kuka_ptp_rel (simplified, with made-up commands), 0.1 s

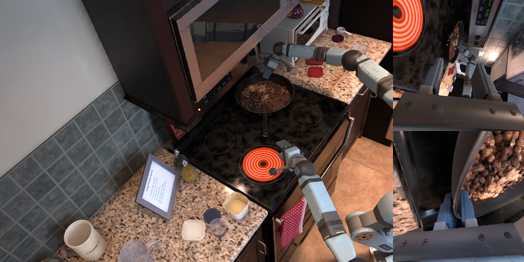R joints 55 79 -60 40 121 -67 -27, 512 -935 46, 52 19 -84, 27 89 37, 12. L joints 78 1 -81 86 -125 27 -71, 576 -279 202, 28 -91 -30, 2 -31 95, 50. Torso joints 299. Camera 792 646 1450, 8 -66 -74, -98 8 -18

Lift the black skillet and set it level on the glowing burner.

R: PTP_REL {A1 0.05, A2 -0.13, A3 0.01, A4 -0.25, A5 -0.02, A6 -0.08, A7 -0.11}
R: GRIP(23.9)
L: PTP_REL {A1 0.02, A2 -0.06, A3 -0.03, A4 -0.10, A5 0.05, A6 -0.01, A7 -0.04}
